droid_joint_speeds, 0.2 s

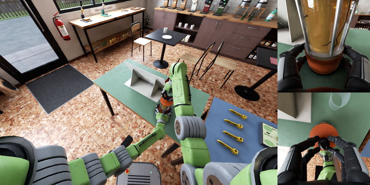R joints 0 6 78 26 125 141 -120, 570 -201 184, 0 0 -100, -43 -90 0, 20, tips 19 -18 145, 18 18 146, -18 18 146, -18 -19 146. L joints -52 11 12 49 75 38 4, 570 -201 30, 93 -30 -21, -31 -95 0, 83, tips 19 50 147, 18 -49 147, -18 -50 147, -18 51 146. Torso joints 751. Base. Camera 110 2 774, 65 3 -76, 4 -100 0

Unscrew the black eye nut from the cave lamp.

[0.00, 0.06, -0.35, 0.45, -0.25, 0.33, 1.90, 0.77, -0.003, -0.008, 0.003, 0.000, 0.005, 0.000, 0.000, 0.000, 0.000, 0.000, 0.000, 0.000, 0.00, 0.00, 0.00, 0.00, 0.00, 0.00, 0.00, 0.46, 0.000, 0.000, 0.000, 0.000, 0.000, 0.000, 0.000, 0.000, 0.000, 0.000, 0.000, 0.000, 0.000, 0.000, 0.000, 0.00]
